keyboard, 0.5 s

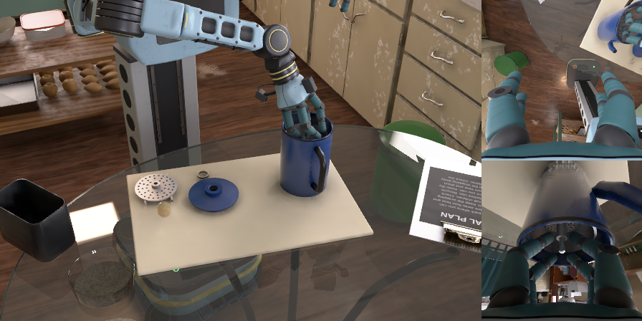R 152 696 1021, 43 88 -21, 45 0 89, 20, tips 19 -18 131, 19 18 131, -19 16 131, -19 -16 131. L 271 481 1249, 0 100 0, -82 0 -57, 112, tips 19 66 131, 19 -66 131, -19 -66 131, -19 66 131. Camera 1614, 0 60 80, 100 0 0

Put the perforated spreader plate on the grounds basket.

R> a10 r51 s1 j1 z4 thumb 0 -3 0 index 0 3 0 middle 0 3 0 ring 0 -3 0
